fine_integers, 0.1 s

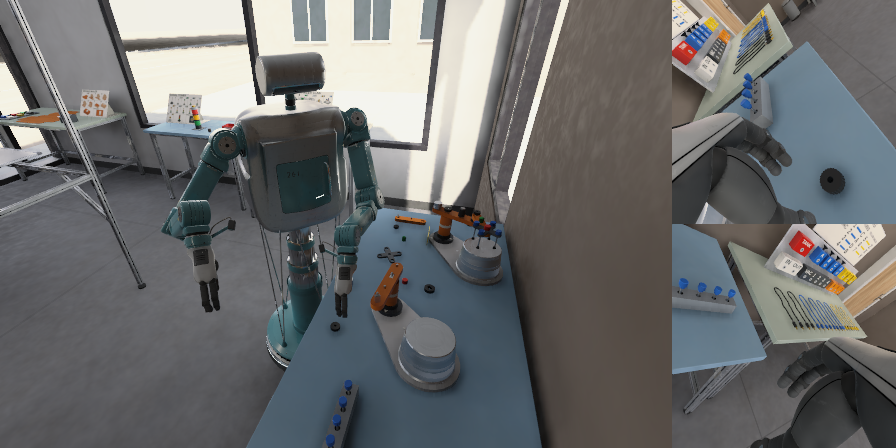R 450 -395 253, 0 0 -100, 98 -20 0, 59, tips 15 10 124, 21 84 125, 4 84 126. L 492 -46 90, 0 0 -100, -86 51 0, 51, tips 15 -14 125, 21 -80 125, 4 -80 125. Base. Camera 1155 -378 852, -77 37 -53, 45 89 -3
45005,-39463,25340,24360,19786,6,5901,1477,963,12434,2089,8354,12518,361,8375,12555,49217,-4615,8988,-15508,27316,82,5137,1483,-1352,12456,2113,-7978,12544,418,-8001,12505,0,0,0

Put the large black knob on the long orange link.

45010,-39476,25330,24363,19795,25,5912,1485,902,12435,2085,8321,12515,364,8393,12559,49515,-7230,5888,-16592,26725,-37,5116,1493,-1374,12456,2116,-7906,12544,419,-7995,12504,11,1,-1
